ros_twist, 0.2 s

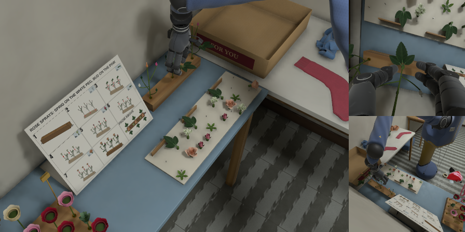R 337 -1063 150, 1 -3 -100, 72 69 -1, 43, tips 0 -34 177, 15 32 178, -15 32 178. Base. Camera 730 -60 1183, -22 -58 -78, -94 35 0

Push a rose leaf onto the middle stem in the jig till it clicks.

twist: {linear: {x: -0.003, y: 0.010, z: -0.001}, angular: {x: 0.00, y: 0.00, z: 0.00}}
gripper: {position: 0.044}
thumb: {thumb_x: 0.000, thumb_y: 0.000, thumb_z: 0.000}
index: {index_x: 0.000, index_y: 0.000, index_z: 0.000}
middle: {middle_x: 0.000, middle_y: 0.000, middle_z: 0.000}
cmd_vel: {linear: {x: 0.000, y: 0.000}, angular: {z: 0.00}}
